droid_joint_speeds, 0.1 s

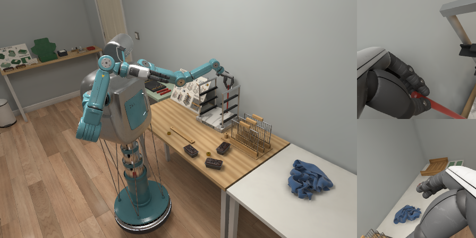R joints 89 56 -25 123 80 -90 105, 419 -197 1459, 35 80 -49, 92 -39 1, 96, tips 15 -12 123, 21 106 124, 4 106 125. L joints 47 41 16 56 17 -72 -1, 533 653 1042, 2 1 -100, -83 -56 -3, 4, tips 15 -35 124, 24 -52 125, 6 -56 126. Torso joints 404. Base. Camera 952 -1103 1871, -38 76 -52, 91 40 -8

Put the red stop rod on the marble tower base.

[0.00, 0.01, 0.01, 0.00, 0.01, 0.00, 0.00, 0.00, 0.000, 0.000, 0.000, 0.000, 0.000, 0.000, 0.000, 0.000, 0.000, -0.03, 0.00, 0.01, 0.04, 0.01, -0.02, 0.01, 0.95, 0.004, 0.014, 0.001, 0.001, -0.014, 0.001, 0.000, -0.019, 0.004, 0.000, 0.000, 0.000, 0.00]
